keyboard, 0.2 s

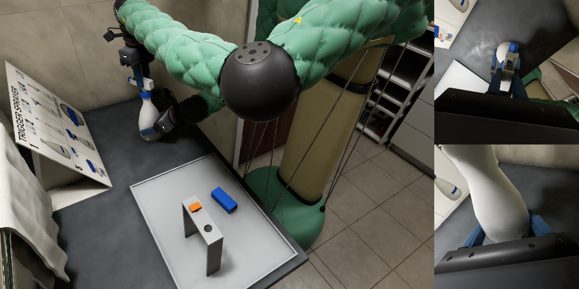R -216 649 772, -78 56 28, 34 0 94, 82. L -216 468 770, 0 100 0, 46 0 89, 21. Camera 693, 3 69 72, 100 -4 0

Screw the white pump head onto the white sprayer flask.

R> x10 L> a1 f1 w1 x21
